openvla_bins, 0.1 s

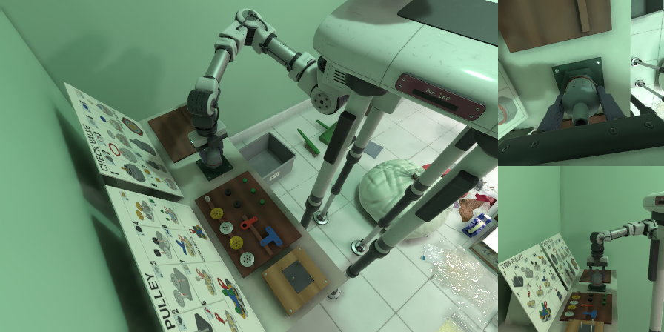R -126 -38 879, 2 60 80, 81 -48 34, 55. Base. Camera 744, -1 -60 -80

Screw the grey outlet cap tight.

128 128 128 128 133 134 105 128 128 128
